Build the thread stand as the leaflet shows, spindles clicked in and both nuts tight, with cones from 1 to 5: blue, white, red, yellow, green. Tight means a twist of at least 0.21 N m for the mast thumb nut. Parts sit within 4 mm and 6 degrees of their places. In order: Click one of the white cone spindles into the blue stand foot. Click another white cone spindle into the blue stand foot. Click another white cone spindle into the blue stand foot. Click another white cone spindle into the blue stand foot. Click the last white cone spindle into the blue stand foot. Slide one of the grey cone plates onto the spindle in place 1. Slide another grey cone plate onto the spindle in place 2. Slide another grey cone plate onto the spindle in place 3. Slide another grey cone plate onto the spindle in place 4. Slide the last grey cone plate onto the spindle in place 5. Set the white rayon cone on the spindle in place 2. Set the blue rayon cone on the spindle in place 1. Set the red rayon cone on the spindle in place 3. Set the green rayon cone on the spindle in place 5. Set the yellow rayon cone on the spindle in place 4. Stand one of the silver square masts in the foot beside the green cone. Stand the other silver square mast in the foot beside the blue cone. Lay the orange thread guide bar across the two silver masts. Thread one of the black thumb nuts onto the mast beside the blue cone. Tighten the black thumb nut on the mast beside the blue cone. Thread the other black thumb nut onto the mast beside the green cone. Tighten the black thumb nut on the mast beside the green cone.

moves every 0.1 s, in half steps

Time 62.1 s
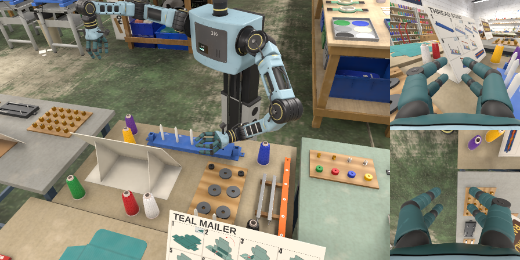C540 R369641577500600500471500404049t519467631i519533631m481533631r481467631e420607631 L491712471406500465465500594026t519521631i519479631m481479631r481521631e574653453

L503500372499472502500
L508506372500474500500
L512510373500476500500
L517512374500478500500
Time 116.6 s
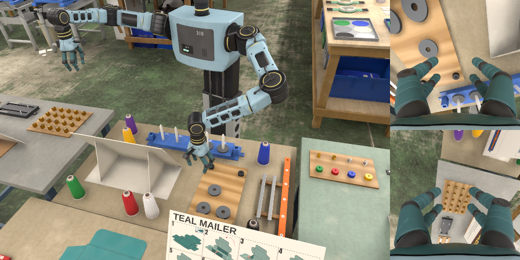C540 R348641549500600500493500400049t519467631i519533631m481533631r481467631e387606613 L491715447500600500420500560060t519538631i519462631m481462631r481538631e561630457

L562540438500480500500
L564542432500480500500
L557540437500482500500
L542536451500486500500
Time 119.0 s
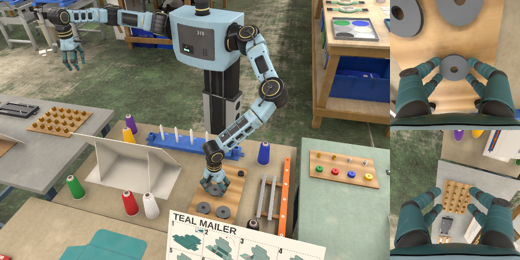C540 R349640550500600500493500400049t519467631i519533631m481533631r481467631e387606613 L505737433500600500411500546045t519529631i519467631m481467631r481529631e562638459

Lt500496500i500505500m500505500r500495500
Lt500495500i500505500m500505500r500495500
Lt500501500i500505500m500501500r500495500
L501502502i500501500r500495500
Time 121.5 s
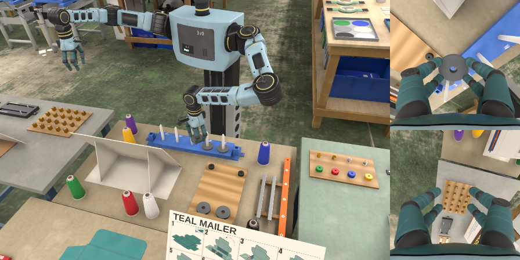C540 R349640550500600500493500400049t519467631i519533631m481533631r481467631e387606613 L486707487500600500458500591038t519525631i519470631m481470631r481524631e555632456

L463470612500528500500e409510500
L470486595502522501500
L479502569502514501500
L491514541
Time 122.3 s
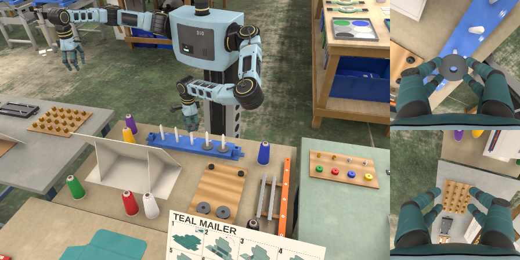C540 R349640550500600500493500400049t519467631i519533631m481533631r481467631e387606613 L481706504500600500470500595038t519525631i519470631m481470631r481524631e539636457

hold
hold
L502502501
L499508502
L499514502
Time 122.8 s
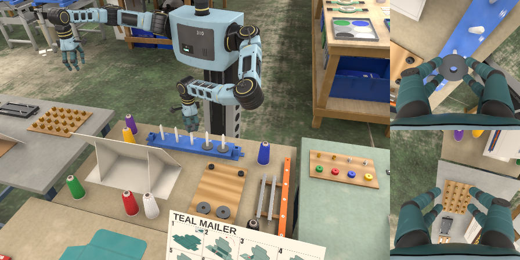C540 R349641550500600500493500400049t519467631i519533631m481533631r481467631e387606613 L481707504500600500470500595038t519525631i519470631m481470631r481524631e539636458

L499522504
L501536502
L501550502
L502568501
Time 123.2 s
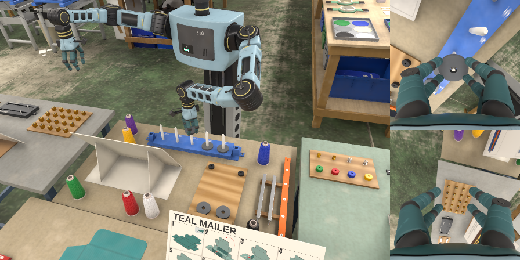C540 R349641550500600500493500400049t519467631i519533631m481533631r481467631e387606613 L480713505500600500470500595038t519525631i519470631m481470631r481524631e538639459

L502582501
L502586501
L504580501
L502560501
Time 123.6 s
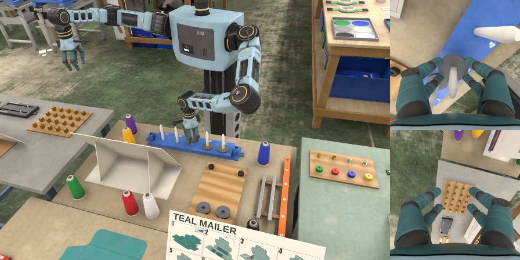C540 R349641550500600500493500400049t519467631i519533631m481533631r481467631e387606613 L480727505501600500470500595038t519525631i519470631m481470631r481524631e537645462

L504542501t500492498i501514497m501514497r501487496
L502522501t500497499i500505499m500505499r500495499
Lt500501500i500499500m500499500r500501500
Lt500503500i500497500m500497500r500503500
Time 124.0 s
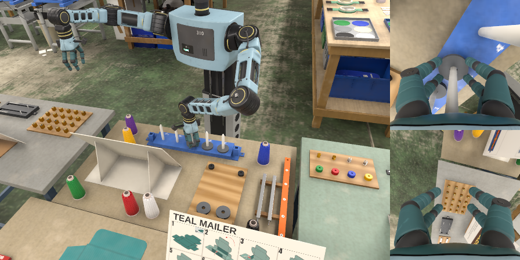C540 R349640550500600500493500400049t519467631i519533631m481533631r481467631e387606613 L480733505500600500470500595040t519526631i519469631m481469631r481525631e537648463

Lt500505500i500495500m500495500r500505500
Lt500510500i500492500m500491500r500512500
Li500494500m500494500r500510500
Li500499500m500499500r500507500
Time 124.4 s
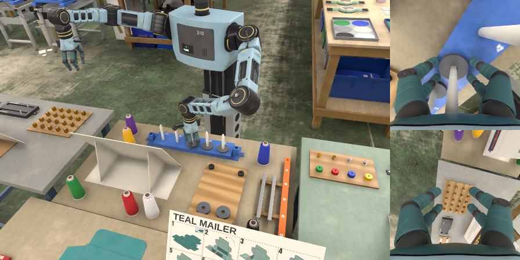C540 R349641550500600500493500400049t519467631i519533631m481533631r481467631e387606613 L480733505500600500470500595056t519534631i519463631m481462631r481534631e537648463

Lt500502500m500502500
hold
hold
hold
L504500499
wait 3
L504480501
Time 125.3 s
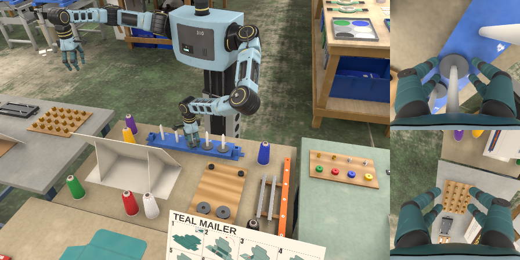C540 R349641550500600500493500400049t519467631i519533631m481533631r481467631e387606613 L480733505500600500470500595056t519536631i519464631m481463631r481536631e537647463

L504458501
L502430501
L502412501
L503402497
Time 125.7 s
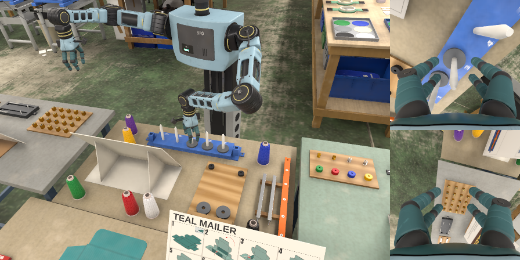C540 R349641550500600500493500400049t519467631i519533631m481533631r481467631e387606613 L480720505500600500470500595056t519536631i519464631m481463631r481536631e538643461

L503404490500498500500t500502500i500498500m500499500r500502500
L504418470500490500500
L506434448501480498500
L508460417501470498500m500499500
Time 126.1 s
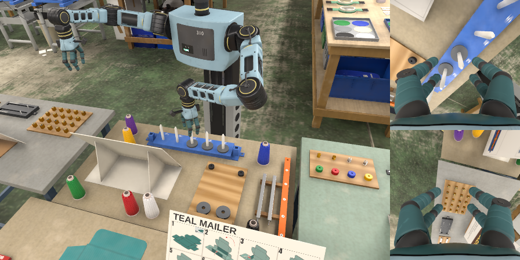C540 R349641550500600500493500400049t519467631i519533631m481533631r481467631e387606613 L481707499500600500463500593059t519538631i519462631m481463631r481538631e542636457

L512480393500462500500
L516500380500458500500
L519512375500456500500
L521522375500456500500
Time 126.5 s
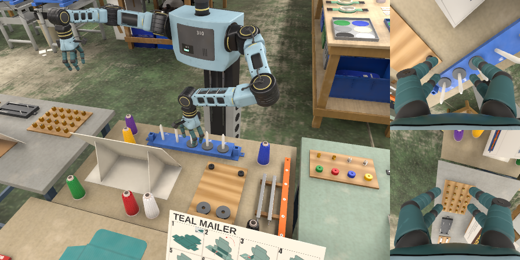C540 R349640550500600500493500400049t519467631i519533631m481533631r481467631e387606613 L483707478500600501442499581060t519538631i519462631m481463631r481538631e553632456

L523526376498458499500
L527530377498460499500
L533532378498460499500
L537532379498462501500e522494502
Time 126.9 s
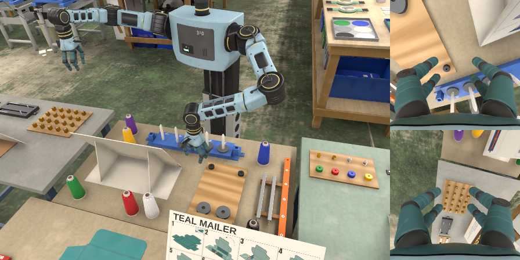C540 R349641550500600500493500400049t519467631i519533631m481533631r481467631e387606613 L487712457500600501423500564060t519538631i519462631m481462631r481538631e559632457

L540532382498462501500
L543530381498464501500
L546530384498466499500
L550528385498468499500
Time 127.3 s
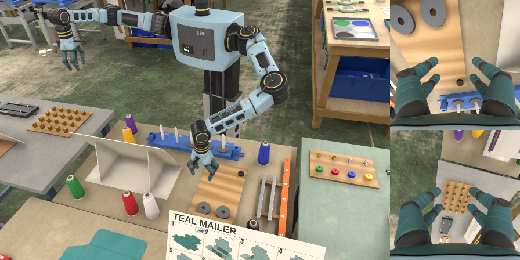C540 R349640550500600500493500400049t519467631i519533631m481533631r481467631e387607613 L494718436500600501411500546060t519538631i519462631m481462631r481538631e562632457

L556526387498470499500
L559522388498470501500
L563518391498472501500
L561516398498476501500
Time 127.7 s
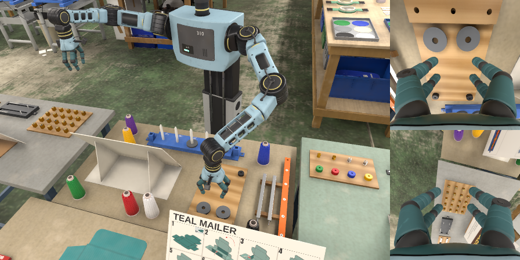C540 R349640550500600500493500400049t519467631i519533631m481533631r481467631e387607613 L504722417500600501405499530060t519538631i519462631m481462631r481538631e561633457

L555516411498480499500
L542522435498486499500
L527528460498492499500
L515530481498496499500
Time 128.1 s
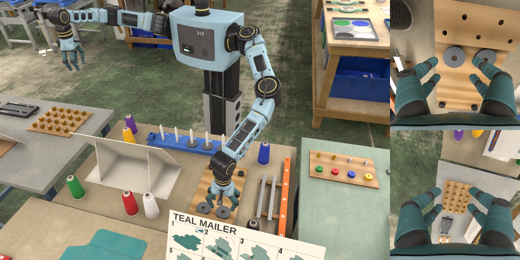C540 R349640550500600500493500400049t519467631i519533631m481533631r481467631e387607613 L511726405500600501402499522060t519538631i519462631m481462631r481538631e557636457

L508528494
hold
hold
hold
L501500502
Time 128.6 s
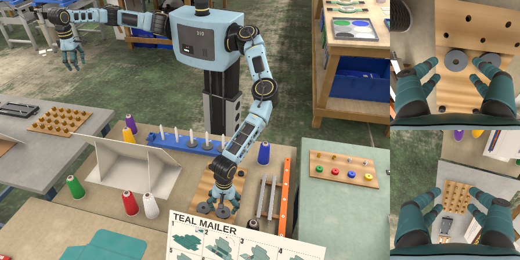C540 R349640550500600500493500400049t519467631i519533631m481533631r481467631e387607613 L512729405500600500402500522060t519538631i519462631m481462631r481538631e554638458

hold
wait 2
L499498504
hold
hold
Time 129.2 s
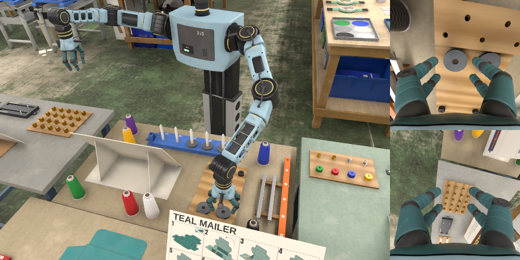C540 R349640550500600500493500400049t519467631i519533631m481533631r481467631e387607613 L512729405500600500402500522060t519538631i519462631m481462631r481538631e554638458

hold
L501510502
L501522502
L499536502
L499540502
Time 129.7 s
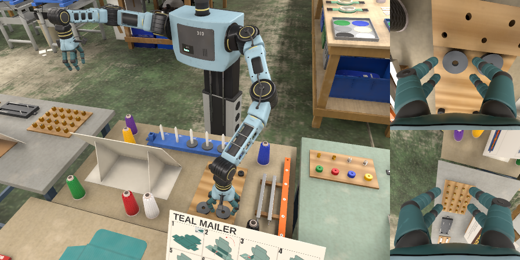C540 R349640550500600500493500400049t519467631i519533631m481533631r481467631e387607613 L511732405500600501402500522060t519538631i519462631m481462631r481538631e552640458

L502536501
L501528502t499495500i500505500m500505500r500495500
hold
Lt500495500i500505500m500505500r500495500
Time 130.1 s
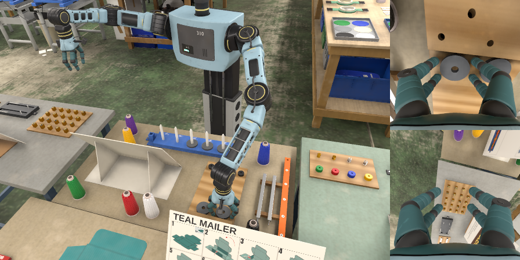C540 R349640550500600500493500400049t519467631i519533631m481533631r481467631e387607613 L511737405500600501402500522054t518535631i519465631m481465631r481535631e548643460

Lt500495500i500505500m500505500r500495500
Lt500495500i500505500m500505500r500495500
Lt500495500i500505500m500505500r500495500
Lt500496500i500505500m500505500r500495500
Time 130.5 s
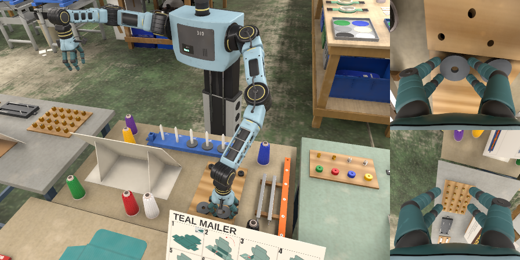C540 R349640550500600500493500400049t519467631i519533631m481533631r481467631e387606613 L511737405500600500402500522046t518529631i519467631m481470631r481530631e548643460

Lt500496500i500505500m500505500r500495500
Lt500501500i500505500m500499500r500495500
Li500505500r500495500
Lt500497500i500504499m500505499r500496499
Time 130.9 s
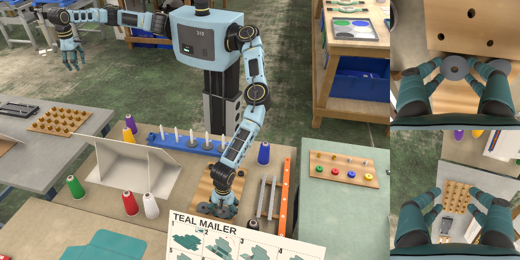C540 R349640550500600500493500400049t519467631i519533631m481533631r481467631e387607613 L511737405500600500402500522043t519529631i519470631m481470631r481528631e548643460

Lt500492498i500511497m500513497r500489497
Lt500487497i500518495m500519495r500482494
Lt500488497i500519495m500519495r500481494
Lm500519495
L502500501
L502494501
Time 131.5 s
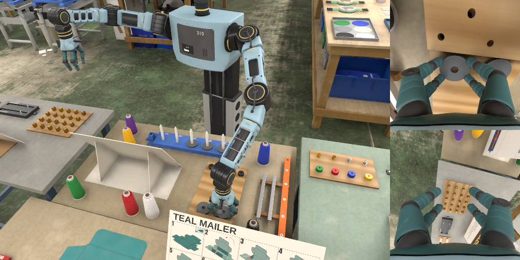C540 R349640550500600500493500400049t519467631i519533631m481533631r481467631e387607613 L511737405500600500402500522038t519527630i519472631m481472631r481526631e548643460

L502480501
L500466508500502500500
L496452522500504500500
L487450546500508500500
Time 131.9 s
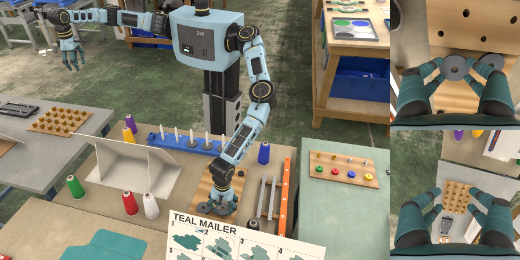C540 R349640549500600500493500400049t519467631i519533631m481533631r481467631e387607613 L510732407500600500403500523038t519527630i519472631m481472631r481526631e553640459

L478454573500512500500
L468460595500514500500
L458466609500514500500
L452470616502512501500
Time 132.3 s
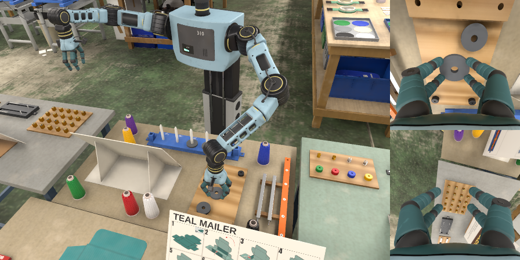C540 R349640550500600500493500400049t519467631i519533631m481533631r481467631e387607613 L504725422500600499405501531038t519527630i519472631m481472631r481526631e562635458

L449472619502510501500e511486499
L449470619502508501500e497486495
L448470616502508501500e489492495
L448470616
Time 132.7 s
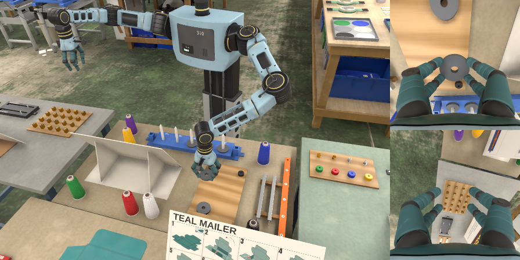C540 R349641550500600500493500400049t519467631i519533631m481533631r481467631e387606613 L495720442500600499407501535038t519527630i519472631m481472631r481526631e564632458

L446470616502506501500
L446470616502506501500
L446470616502508499500
L446468616
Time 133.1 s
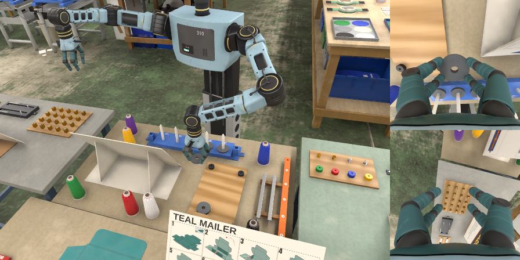C540 R349640550500600500493500400049t519467631i519533631m481533631r481467631e387606613 L486715462500600499408501539038t519527630i519472631m481472631r481526631e559633457

L446468614502506501500
L446468614502506501500
L446470614
L446470614502506501500
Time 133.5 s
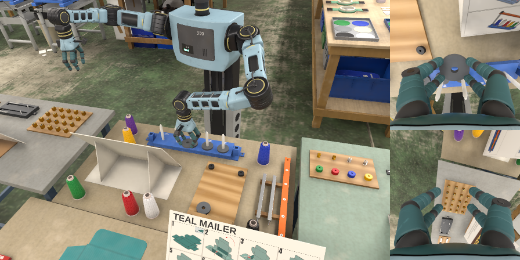C540 R349641550500600500493500400049t519467631i519533631m481533631r481467631e387606613 L476709482500600499409501542038t519527630i519472631m481472631r481526631e547636457

L446470614e410508511
L447472612500506500500e404508518
L447474610500506500500
L453482599
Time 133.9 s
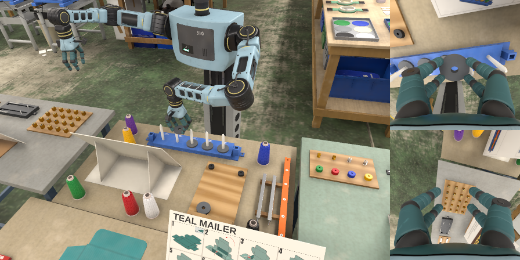C540 R348641550500600500493500400049t519467631i519533631m481533631r481467631e387606613 L466705501501600499411501545038t519527630i519472631m481472631r481526631e531638460

L464492581501504502500
L477504556
L490514530
L497516512
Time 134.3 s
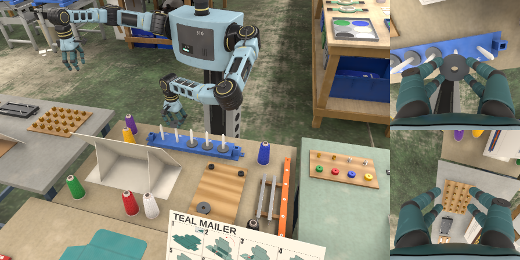C540 R349641550500600500493500400049t519467631i519533631m481533631r481467631e387606613 L462706510500600499411500546038t519527630i519472631m481472631r481526631e522640464

hold
L502504501500502500500
hold
hold
